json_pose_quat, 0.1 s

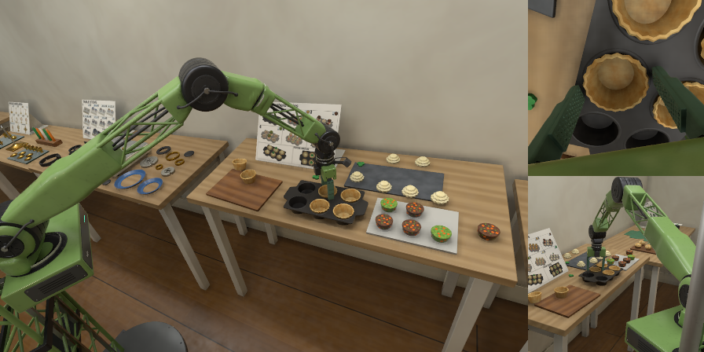R 1038 -205 47, 0 0 -100, -41 -91 0, 84. Base. Camera 463 -936 822, 32 75 -58, 84 -50 -18
{"arm": {"position": [1.038, -0.205, 0.047], "rotation": [0.000, 0.977, -0.212, -0.001], "gripper": 0.084}, "base": [0.000, 0.000, 0.000]}

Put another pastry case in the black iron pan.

{"arm": {"position": [1.038, -0.204, 0.049]}}
